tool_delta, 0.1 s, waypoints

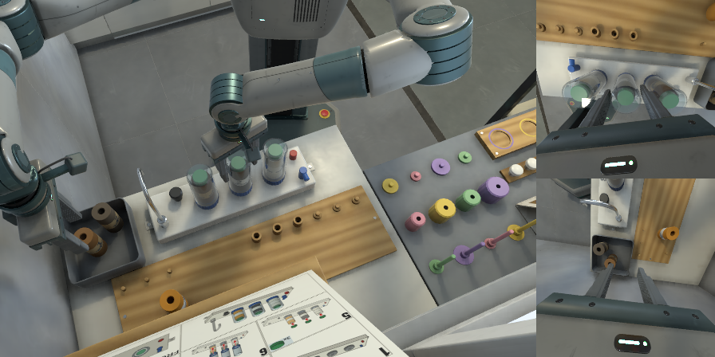R -345 721 230, 0 100 0, 37 0 -93, 55. L -57 829 422, 0 100 0, -81 0 -58, 67. Base. Camera 964, 1 90 43, 100 -1 0

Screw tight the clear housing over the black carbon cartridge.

R500501500500500499500 L499501500500500448500 B500500500
